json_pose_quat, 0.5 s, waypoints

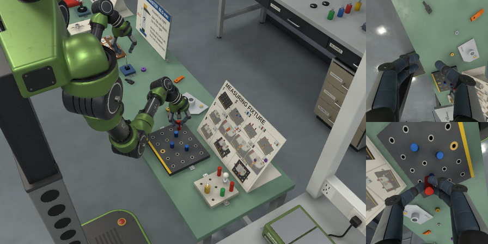R 502 84 130, 0 -1 -100, -91 40 -1, 6, tips 0 -12 144, 12 10 146, -12 12 146. L 421 460 330, 0 0 -100, 90 -43 0, 32, tips 0 25 146, 12 -24 147, -12 -24 146. Base. Camera -75 -942 1367, 35 60 -72, 86 -50 0
{"right": {"position": [0.502, 0.084, 0.130], "rotation": [0.001, 0.546, -0.838, 0.004], "gripper": 0.006, "thumb": [0.000, -0.012, 0.144], "index": [0.012, 0.010, 0.146], "middle": [-0.012, 0.012, 0.146]}, "left": {"position": [0.421, 0.460, 0.330], "rotation": [0.001, -0.845, -0.535, -0.001], "gripper": 0.032, "thumb": [0.000, 0.025, 0.146], "index": [0.012, -0.024, 0.147], "middle": [-0.012, -0.024, 0.146]}, "base": [0.000, 0.000, 0.000]}

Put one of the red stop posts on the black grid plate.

{"right": {"position": [0.501, 0.157, 0.082], "rotation": [0.000, 0.557, -0.831, -0.001], "gripper": 0.000, "thumb": [0.000, -0.001, 0.140], "index": [0.012, 0.002, 0.142], "middle": [-0.012, 0.002, 0.142]}, "left": {"position": [0.421, 0.461, 0.330], "index": [0.012, -0.023, 0.147]}}
